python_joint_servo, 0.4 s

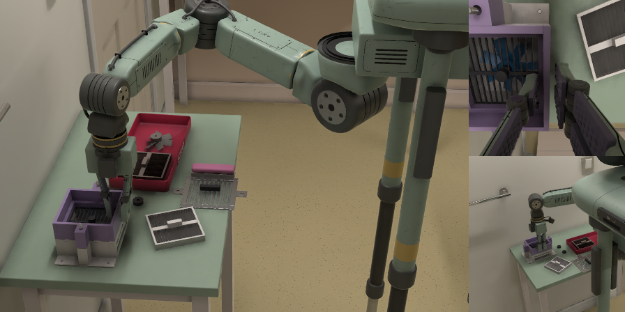R joints 39 100 -87 112 100 -89 -17, 658 141 816, 0 0 -100, -100 -1 0, 17. Torso joints 581. Base. Camera 328 1284 1690, 8 -84 -54, -100 -9 0
arm.servo_j([0.680, 1.740, -1.519, 1.963, 1.749, -1.553, -0.295])
arm.gripper.move(0.017)
torso.move(0.581)
base.move(0.000, 0.000, 0.000)

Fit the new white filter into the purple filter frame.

arm.servo_j([0.681, 1.749, -1.501, 1.960, 1.763, -1.565, -0.297])
